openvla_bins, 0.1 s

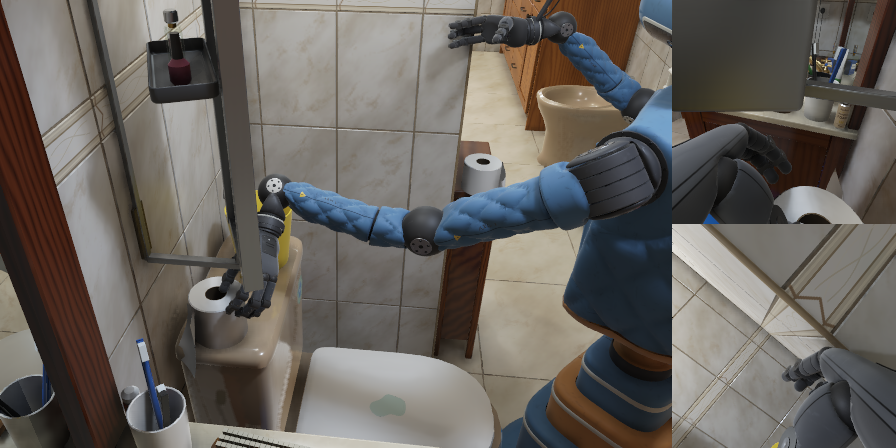R 316 -430 1360, -72 43 -54, -69 -37 63, 96, tips 17 -13 122, 29 106 124, 6 107 125, -18 107 121. L -196 136 1115, -58 79 20, -42 -50 76, 53, tips 17 -12 124, 27 -81 125, 6 -81 125, -16 -81 121. Camera 1629, 0 -83 -56

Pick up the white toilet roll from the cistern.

128 128 128 128 128 128 255 128 128 128 128 128 128 128 128 128 128 128 128 125 132 129 128 128 128 139 128 128 128 128 128 128 128 128 128 128 128 128
